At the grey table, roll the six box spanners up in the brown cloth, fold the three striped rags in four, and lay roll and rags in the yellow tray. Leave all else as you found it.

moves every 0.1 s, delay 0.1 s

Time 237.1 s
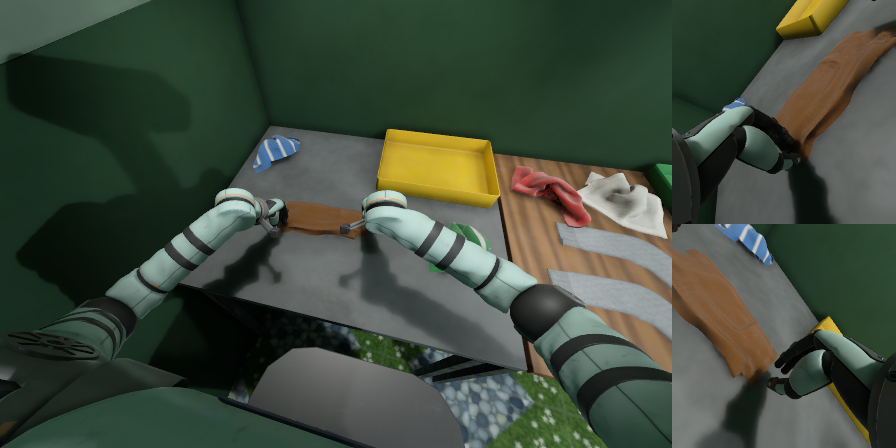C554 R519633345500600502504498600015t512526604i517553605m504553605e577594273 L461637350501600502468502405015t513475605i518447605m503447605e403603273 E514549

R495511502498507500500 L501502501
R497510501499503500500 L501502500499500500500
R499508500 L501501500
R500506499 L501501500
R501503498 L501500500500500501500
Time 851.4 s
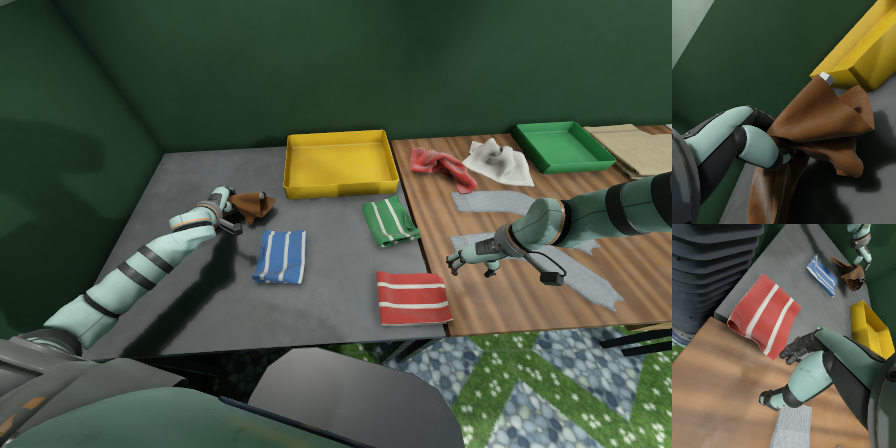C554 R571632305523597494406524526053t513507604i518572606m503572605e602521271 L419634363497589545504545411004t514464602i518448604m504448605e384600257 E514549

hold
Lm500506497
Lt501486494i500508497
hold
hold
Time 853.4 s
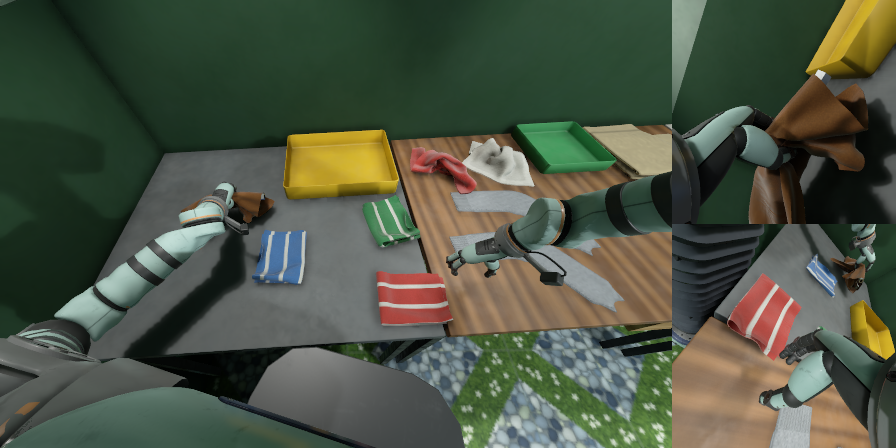C554 R571632305523597494406524526053t513507604i518572606m503572605e602521271 L419631363477587544494544410003t515464602i517449604m504449605e385600261 E514549

L501494499500500503500
L500495499500500503500
hold
L501496498
hold
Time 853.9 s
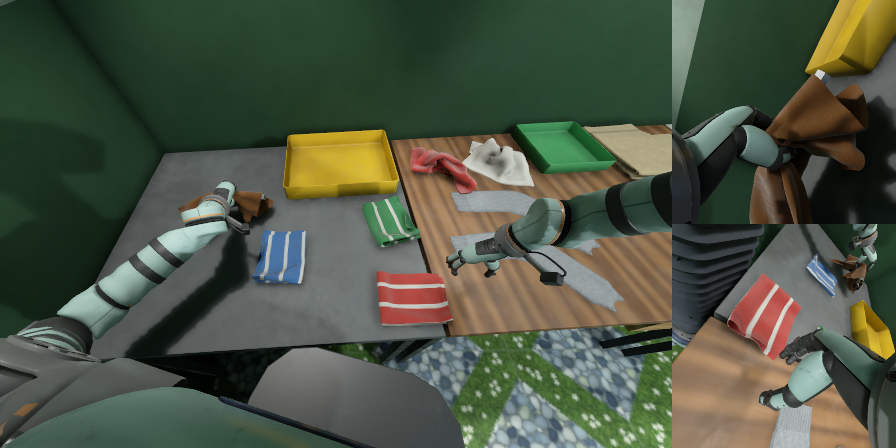C554 R571632305523597494406524526053t513507604i518572606m503572605e602521271 L419630363472585544491543410003t515464602i517449604m504449605e386600261 E514549

hold
hold
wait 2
L501496499
L501493499
L501490499
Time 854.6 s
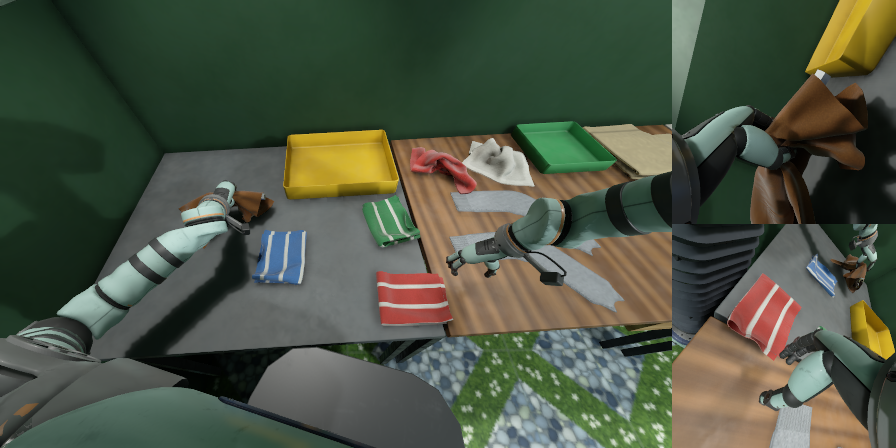C554 R571632305523597494406524526053t513507604i518572606m503572605e602521271 L419629363472585544491543410003t515464602i517449604m504449605e386600261 E514549

L501488499
L501486500
L502485500
L501484500e497493505
L501484499e496493505
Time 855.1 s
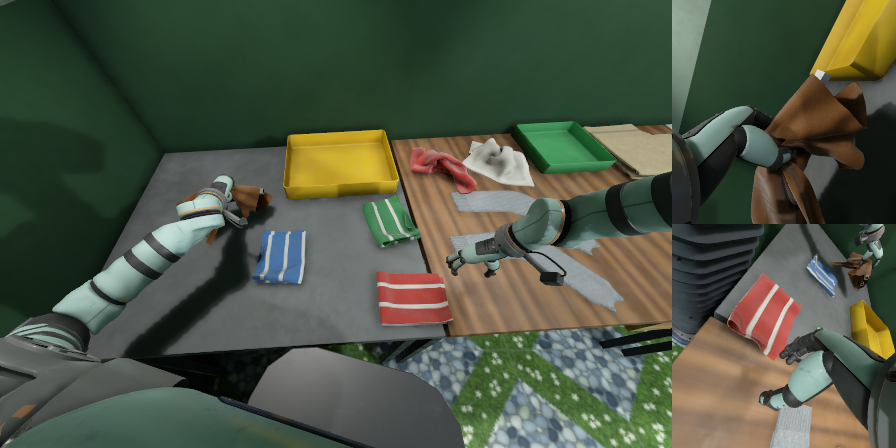C554 R571632305523597494406524526053t513507604i518572606m503572605e602521271 L419624363472585544491543410003t515464602i517449604m504449605e385599263 E514549

L501484499
L502484500500500499500
L502484500
L502485499
L502484500
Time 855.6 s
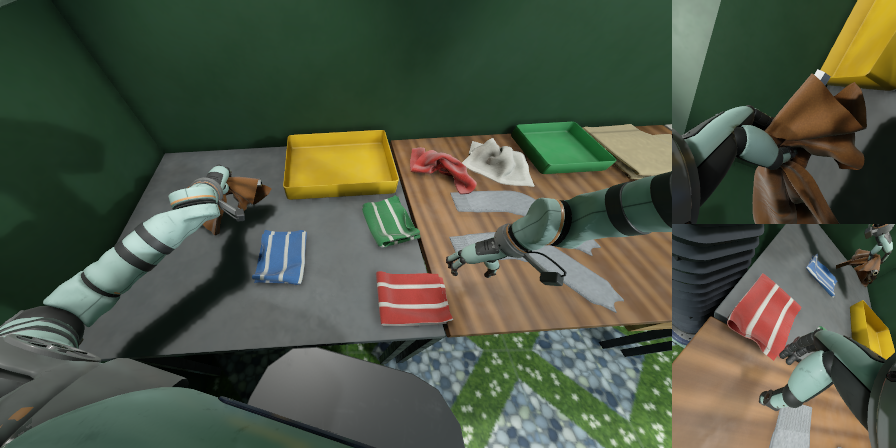C554 R571632305523597494406524526053t513507604i518572606m503572605e602521271 L420617364473586544492543410003t515464602i517449604m504449605e383596265 E514549

L504484501
L507486502
L509486504
L511486505
L512487505
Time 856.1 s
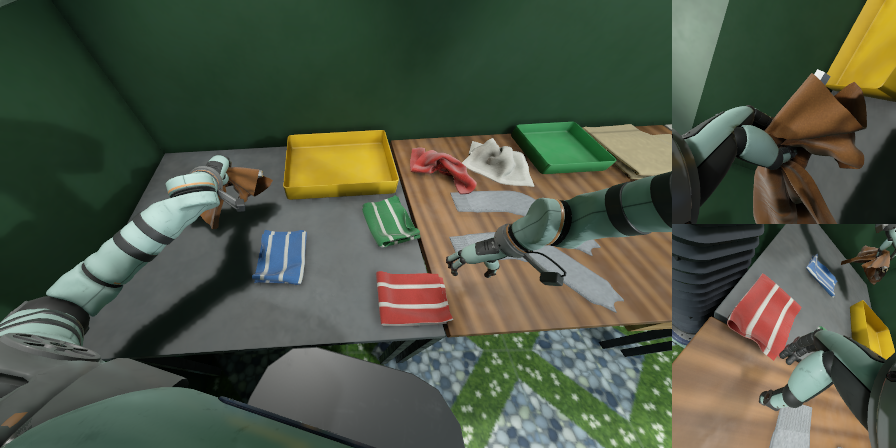C554 R571632305523597494406524526053t513507604i518572606m503572605e602521271 L422610365473586544492543410003t515464602i517449604m504449605e385595269 E514549

L513487505
L513487505
L514488505e509499514
L516490505e510500514
L518493506
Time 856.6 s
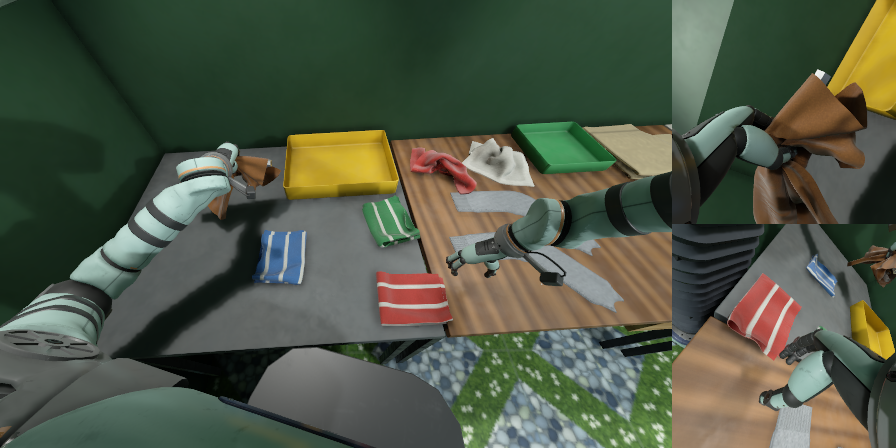C554 R571632305523597494406524526053t513507604i518572606m503572605e602521271 L429604369473586544492543410003t515464602i517449604m504449605e390596276 E514549

L519496507
L520497507
L520497507
L520497506501501500500
L520496506
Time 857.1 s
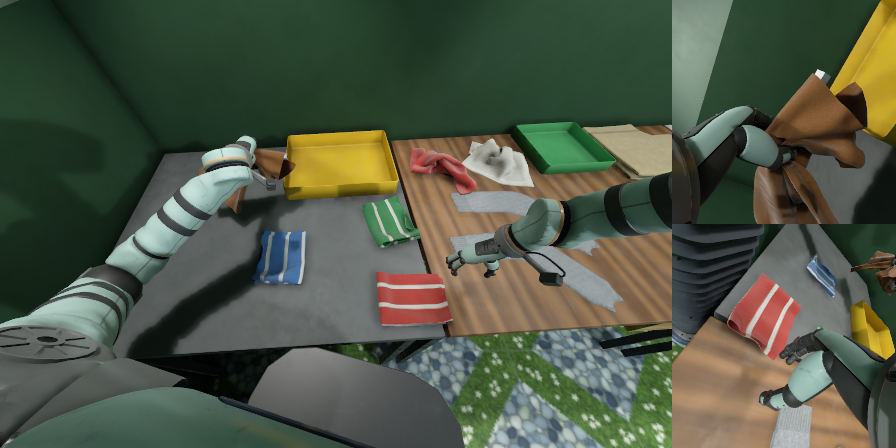C554 R571632305523597494406524526053t513507604i518572606m503572605e602522271 L440604374472586544492543410003t515464602i517449604m504449605e398598284 E514549

L520497507
L520497507
L520497507
L520497507
L521497506e517498513
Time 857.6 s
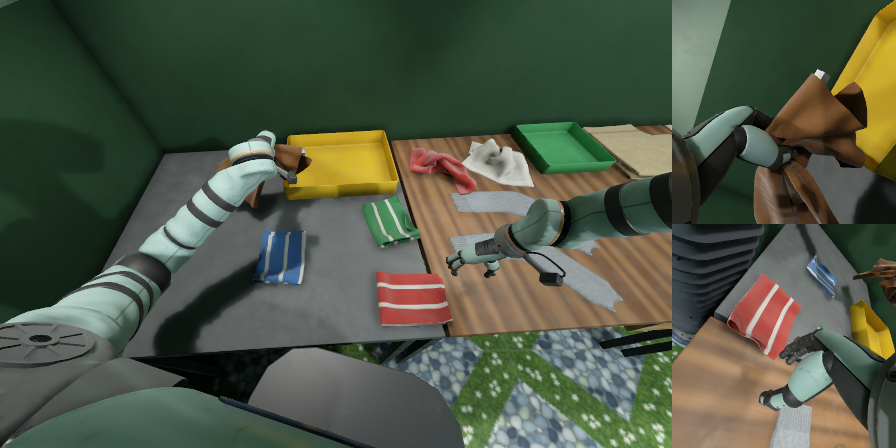C554 R571632305523597494406524526053t513507604i518572606m503572605e602522271 L451603379473585544491544410003t515464602i517449604m504449605e408600290 E514549

L520497506e516497513
L520497507
L520496507
L520497506
L520497506
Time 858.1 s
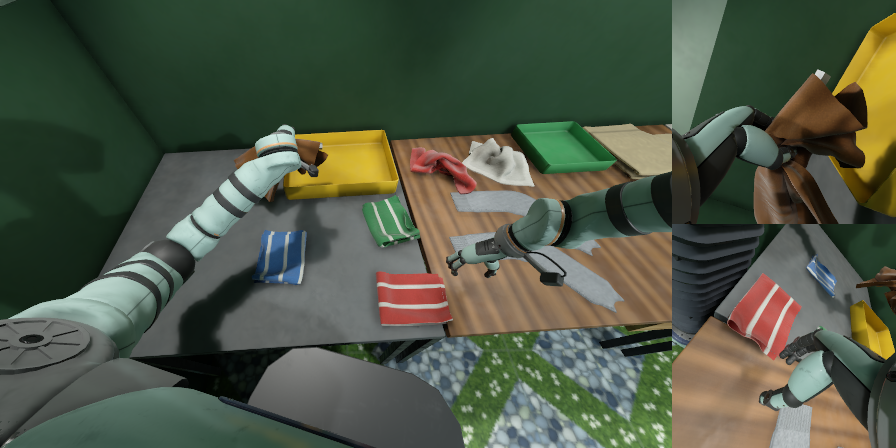C554 R571632305523597494406524526053t513507604i518572606m503572605e601521270 L462603383473585544491544410003t515464602i517449604m504449605e418599296 E514549

L520497507
L519497507
L519497507
L518497507
L517497507
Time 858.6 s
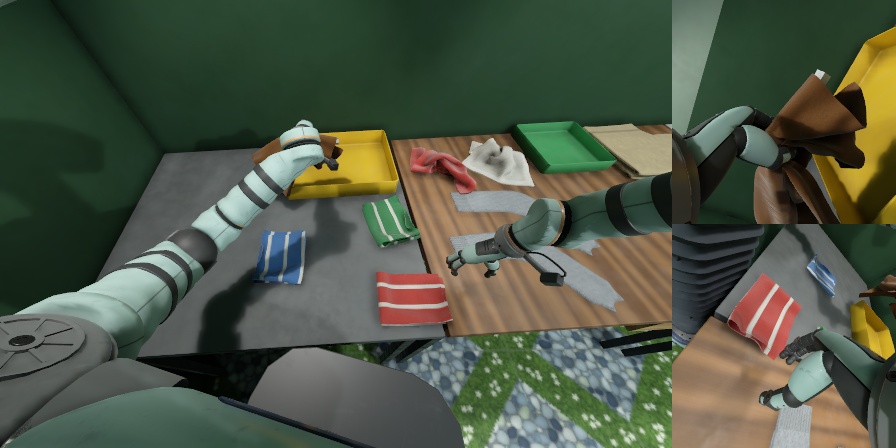C554 R571632305523597494406524526053t513507604i518572606m503572605e601521270 L473603388473585544491544410003t515464602i517449604m504449605e428597301 E514549

L515498507
L514498507
L513498507e512490509
L513498508
L512498508
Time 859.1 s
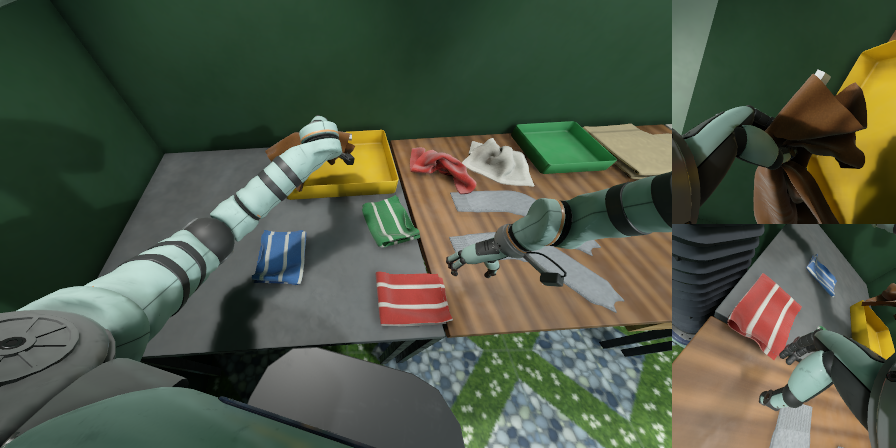C554 R571632305523597494406524526053t513507604i518572606m503572605e601521270 L481604393473585544491544410003t515464602i517449604m504449605e436594305 E514549

L512498507
L513498507
L512497507
L509498506
L507498504
